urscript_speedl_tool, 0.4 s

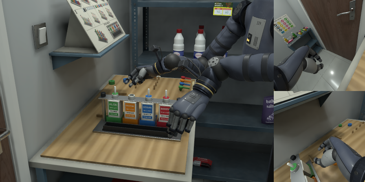R -39 444 1281, -72 60 -36, -43 1 90, 17, tips 15 25 125, 15 70 126, 7 44 69, -10 42 62, -22 40 56. L 100 408 739, -25 97 4, 66 14 74, 0, tips 15 -37 124, 17 -57 126, 6 -44 74, -10 -40 66, -21 -39 60. Base. Camera 610, 0 35 94, 100 1 0

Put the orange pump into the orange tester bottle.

speedl(in_tool([-0.125, 0.155, -0.109, -0.21, -0.23, 0.17]), a=5) # right
rq_move(208) # right
set_thumb([0.000, 0.000, 0.000]) # right
set_index([0.000, 0.000, 0.000]) # right
set_middle([0.000, 0.000, 0.004]) # right
set_ring([0.000, 0.000, 0.004]) # right
set_little([0.000, -0.001, 0.004]) # right
speedl(in_tool([0.000, 0.000, 0.000, 0.00, 0.00, 0.00]), a=5) # left
rq_move(255) # left
set_thumb([0.000, 0.000, 0.000]) # left
set_index([0.000, 0.000, 0.000]) # left
set_middle([0.000, 0.000, 0.000]) # left
set_ring([0.000, 0.000, 0.000]) # left
set_little([0.000, 0.000, 0.000]) # left
set_base([0.000, 0.000, 0.000])
